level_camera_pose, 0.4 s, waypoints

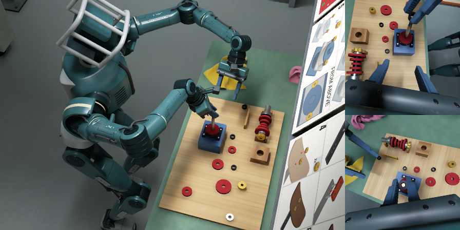R 97 1456 1085, 52 85 12, 22 0 -97, 19. L 151 1482 1194, -26 84 -48, -89 -1 46, 62. Base. Camera 2521, -3 80 59, 100 4 0
R524864521552585512522500403019 L538871549474584452411499546062 B500500500

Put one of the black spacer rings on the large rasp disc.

R524875521552585512522500403011
